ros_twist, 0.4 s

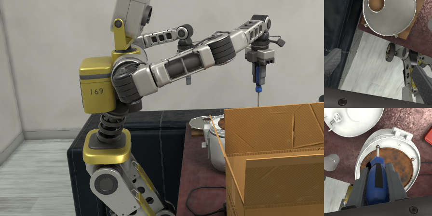R 515 12 319, -2 2 -100, 42 -91 -3, 24. L 287 391 241, 0 0 -100, 0 -100 0, 110. Base. Camera 97 -1621 817, 3 94 -33, 100 -6 -7

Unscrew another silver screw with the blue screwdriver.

right_twist: {linear: {x: 0.000, y: 0.002, z: 0.005}, angular: {x: -0.02, y: 0.02, z: -1.63}}
right_gripper: {position: 0.000}
left_twist: {linear: {x: 0.000, y: 0.000, z: 0.000}, angular: {x: 0.00, y: 0.00, z: 0.00}}
left_gripper: {position: 0.110}
cmd_vel: {linear: {x: 0.000, y: 0.000}, angular: {z: 0.000}}
